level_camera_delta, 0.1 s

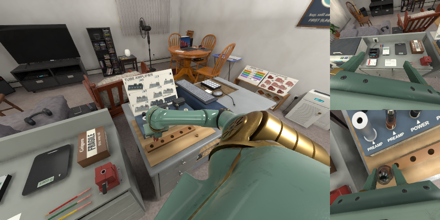R -52 491 379, -12 93 34, 95 0 32, 41. L -503 46 -218, -51 55 66, 86 32 40, 110. Base. Head -50 40. Camera 605, 0 64 77, 100 0 0

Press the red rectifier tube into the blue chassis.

R533468523499492500490 L500500500 B500500500
